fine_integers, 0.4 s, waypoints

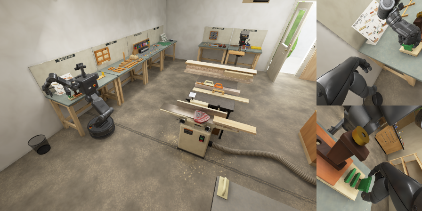R 328 189 931, 4 28 -96, -99 12 0, 33, tips 15 13 124, 15 78 125, 6 44 65, -10 42 58, -21 41 53. L 345 432 1065, 0 0 -100, -87 49 0, 48, tips 15 -15 124, 24 -78 125, 6 -78 125, -10 -40 66, -21 -39 60. Base. Camera -2044 1401 2289, 36 -72 -59, -90 -44 -1
32787,18861,93108,-19316,21777,2780,3264,1476,1332,12439,1531,7816,12525,633,4376,6535,-1037,4179,5841,-2139,4098,5290,34456,43168,106505,15913,-27086,-49,4802,1504,-1524,12417,2391,-7829,12483,615,-7825,12545,-984,-4048,6587,-2106,-3935,5969,0,0,0

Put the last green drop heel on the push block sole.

32689,18574,92691,-19345,21766,2785,1745,1562,1996,12426,1582,7127,12440,631,4377,6526,-1065,4212,5804,-2084,4089,5289,34459,43169,106507,15913,-27085,-45,4787,1500,-1537,12418,2388,-7834,12480,615,-7850,12546,-996,-4008,6513,-2114,-3926,5935,-8,-4,0
